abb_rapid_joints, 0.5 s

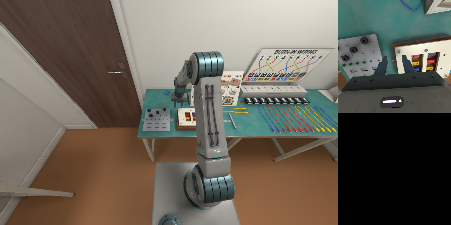R joints -6 41 2 98 -2 41 13, 592 71 918, 0 0 -100, -7 -100 0, 40. Torso joints 566. Base. Camera 0 149 1572, 63 -1 -78, -1 -100 0
MoveAbsJ [-6.5,40.8,1.6,97.9,-1.8,41.4,12.8], vmax, fine, tool0;
g_MoveTo 40.5;
Set_torso [566.0];
Set_base [0.0,0.0,0.0];

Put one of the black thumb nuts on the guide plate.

MoveAbsJ [-15.7,52.6,0.8,82.0,-0.7,45.1,22.9], vmax, fine, tool0;
